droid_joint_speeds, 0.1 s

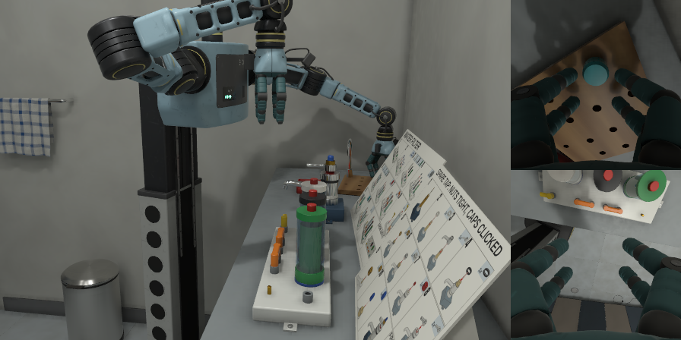R joints 130 79 -105 125 111 -106 111, 352 -302 350, -1 0 -100, 45 -89 0, 56, tips 19 -36 131, 19 36 131, -19 36 131, -19 -36 131. L joints 72 64 -97 62 -86 66 -28, 484 510 40, -1 0 -100, 91 -42 -1, 38, tips 18 27 131, 19 -27 131, -19 -27 131, -19 27 131. Torso joints 786. Base. Camera 698 -1167 464, -39 89 -24, 92 40 0

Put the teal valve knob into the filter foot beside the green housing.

[0.00, 0.00, 0.00, 0.00, 0.00, 0.00, 0.00, 0.49, 0.000, 0.000, 0.000, 0.000, 0.000, 0.000, 0.000, 0.000, 0.000, 0.000, 0.000, 0.000, 0.00, 0.00, 0.00, 0.00, 0.00, 0.00, 0.00, 0.66, 0.000, 0.000, 0.000, 0.000, 0.000, 0.000, 0.000, 0.000, 0.000, 0.000, 0.000, 0.000, 0.000, 0.000, 0.000, 0.00]
